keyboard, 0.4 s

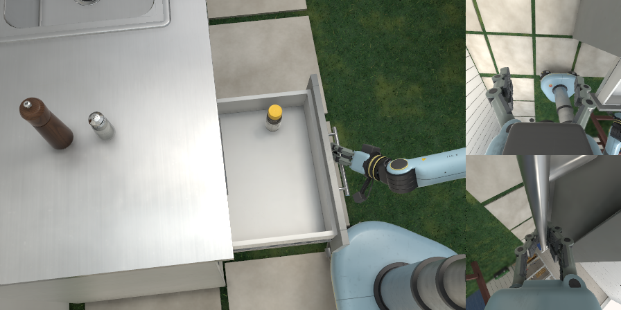R 272 1207 435, -54 66 52, -81 -58 -10, 6. L -30 952 -237, 1 100 0, -11 0 99, 104. Camera 1853, -1 94 33, 100 1 0

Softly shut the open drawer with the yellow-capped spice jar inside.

R> a70 s9 x6 L> s1
